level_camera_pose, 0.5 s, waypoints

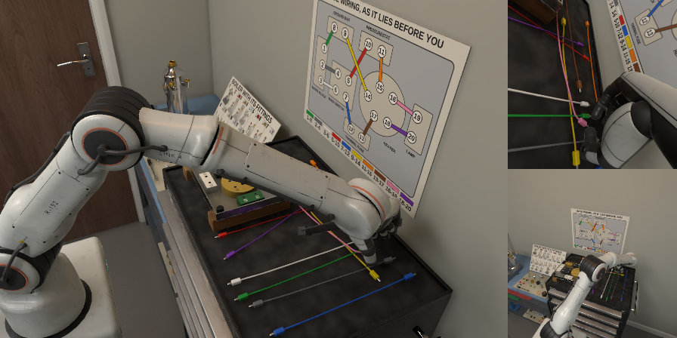R 272 713 637, 34 94 -3, 19 -3 98, 6, tips 24 46 155, 25 88 156, 9 61 104, -14 57 93, -30 55 84. Base. Camera 740, 0 60 80, 100 0 0
R568678409534594497519497598006t500500500i500500500m500500500r500500500l500500500 B500500500

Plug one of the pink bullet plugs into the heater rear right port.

R575683411534594498513497599004t500503500i500498500m500501501
